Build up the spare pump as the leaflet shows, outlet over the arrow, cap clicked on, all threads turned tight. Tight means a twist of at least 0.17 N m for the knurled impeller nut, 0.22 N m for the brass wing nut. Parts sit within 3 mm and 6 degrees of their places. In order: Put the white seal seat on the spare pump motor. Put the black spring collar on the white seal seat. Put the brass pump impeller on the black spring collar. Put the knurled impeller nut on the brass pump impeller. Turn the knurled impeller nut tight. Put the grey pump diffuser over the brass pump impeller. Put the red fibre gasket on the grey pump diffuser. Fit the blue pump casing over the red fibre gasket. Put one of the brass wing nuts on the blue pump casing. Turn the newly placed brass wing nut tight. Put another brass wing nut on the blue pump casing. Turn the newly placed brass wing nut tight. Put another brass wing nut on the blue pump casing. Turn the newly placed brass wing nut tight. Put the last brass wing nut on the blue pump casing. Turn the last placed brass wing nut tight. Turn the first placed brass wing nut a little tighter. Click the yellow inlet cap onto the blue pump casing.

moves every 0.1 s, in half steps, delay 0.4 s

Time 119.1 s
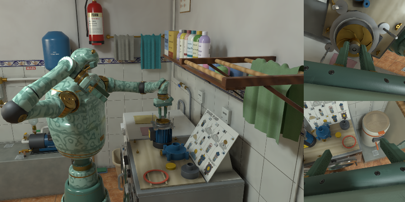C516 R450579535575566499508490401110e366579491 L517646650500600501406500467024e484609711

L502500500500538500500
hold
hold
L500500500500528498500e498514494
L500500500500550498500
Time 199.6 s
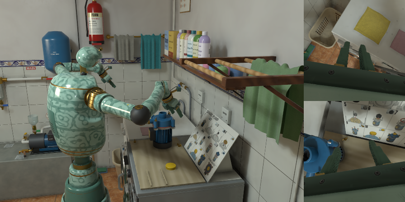C516 R538629616545584529555499417064e487598532 L420626784553580528547499412022e321579750

R513586517496562544491
R507582522502560544500
R504578528508560544493
R502574538514562543500
R501568552516558539500
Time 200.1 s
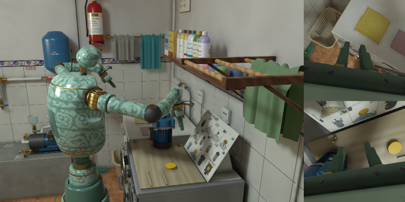C516 R545653619517599500503500400035e500604553 L420626784553580528547499412022e321579750

R502558564516548529500
R504546572515534519500
R505530560509520511500
R504518544
R503508524502502498500
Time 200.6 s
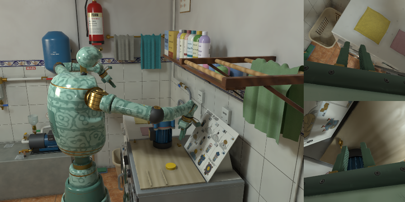C516 R546673630478597511450498414028e504612573 L420626784553580528547500412022e321579750

hold
hold
hold
R496516504
R489534509500502500500
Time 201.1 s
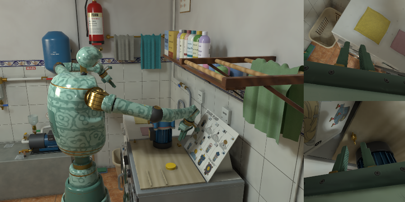C516 R547680642474595519439499421028e504616588 L420626784553580528547499412022e321579750

R487542511
R487544509500502500500
R490536507
R492526506
R496514504
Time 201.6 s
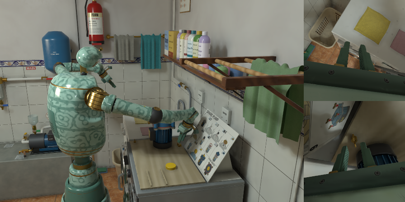C516 R545685644474595520438499421028e503618589 L420626784553580528547499412022e321579750

hold
hold
R500498500500500500472
hold
hold
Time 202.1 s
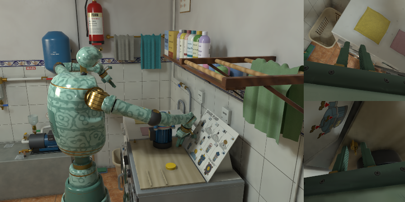C516 R543692645474594520438499422028e502623591 L420626784553580528547499412022e321579750

hold
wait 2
R504478494
R511454487502502500500e511474477
R514434473506512504500
R510424461509528511500
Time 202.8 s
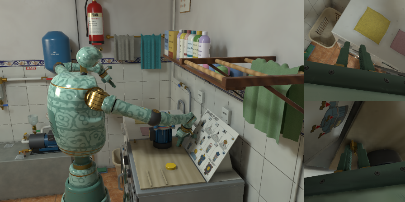C516 R543692645474594520438499422015e502623592 L420626784553580528547499412022e321579750

R507420446509544511500
R500422438510556509500
R489420439508562504500
R481414447506560504500
R472410464502552504500
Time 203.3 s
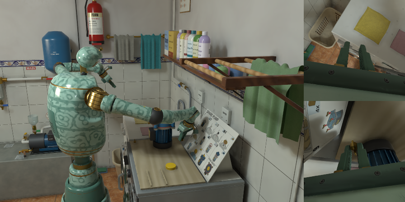C516 R546677639474593528427500432015e504617581 L420626784553580528547499412022e321579750

R467408482500546502500
R460410502498540502500
R457414522494534502500e497458486
R463430544490526501500
R473448561488520501500
